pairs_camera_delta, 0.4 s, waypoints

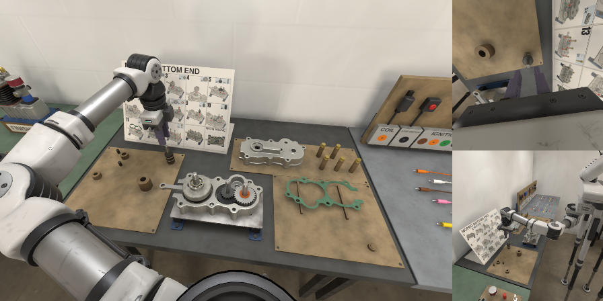R -200 -42 665, 0 71 70, 13 -70 70, 27. Base. Camera 1388, 0 -70 -71

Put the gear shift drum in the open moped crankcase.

position x=+0 y=+36 z=+37 rotation rx=+0.1 ry=-0.1 rz=+0.1
